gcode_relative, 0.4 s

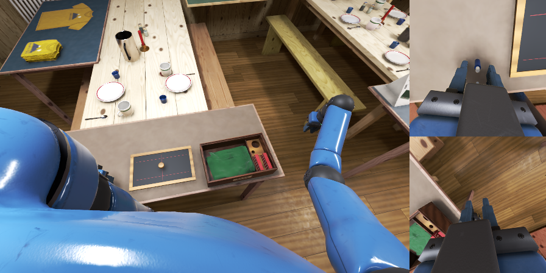R 688 -327 162, 17 1 -98, 8 -100 0, 22. L 194 538 62, 14 3 -99, 19 -98 0, 42. Base. Camera 95 20 867, 49 15 -86, 29 -96 0

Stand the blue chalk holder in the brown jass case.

T2 G91 G1 X-0.2 Y-0.2 Z-18.3
